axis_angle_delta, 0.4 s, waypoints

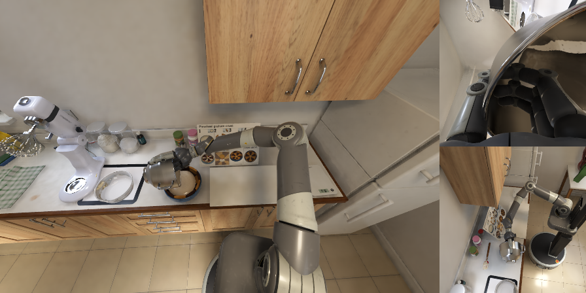R 398 559 243, -47 85 -24, 11 -21 -97, 1, tips 0 -47 187, 30 -19 139, 0 -22 134, -30 -17 143. Base. Head 11 47. Camera 19 172 872, 67 13 -73, 18 -98 0

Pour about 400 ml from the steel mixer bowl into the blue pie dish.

position: -1.6 2.9 -1.3; rotation: -0.87 -0.50 0.01 15.6; gripper: 0.0; thumb: 0.0 1.1 0.0; index: 0.0 -0.5 -0.4; middle: 0.0 -0.6 -0.6; ring: 0.0 -0.6 -0.4
base: 0.0 0.0 0.0
head: -0.1 0.0
